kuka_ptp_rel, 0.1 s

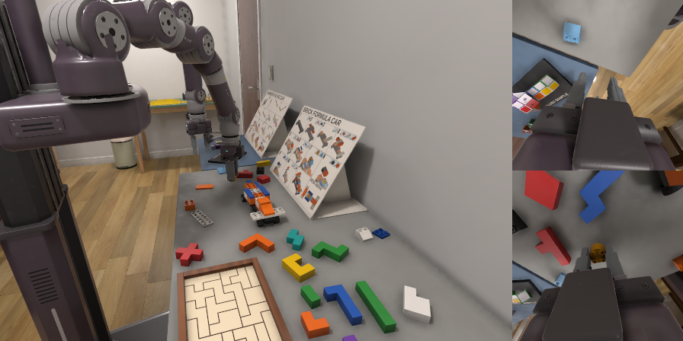R joints -42 80 11 59 0 30 81, 419 132 44, 0 0 -100, -63 -77 0, 30. L joints 26 52 27 99 0 2 -118, 359 339 97, 0 0 -100, -100 1 0, 42. Torso joints 853. Base. Camera 91 -806 447, 38 85 -37, 91 -42 -3

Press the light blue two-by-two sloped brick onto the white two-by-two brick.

R: PTP_REL {A1 1.74, A2 -3.97, A3 1.86, A4 4.31, A5 0.16, A6 -2.08, A7 2.48}
R: GRIP(0.0)
L: PTP_REL {A1 -1.93, A2 1.43, A3 -0.50, A4 -1.54, A5 -0.25, A6 0.61, A7 2.18}
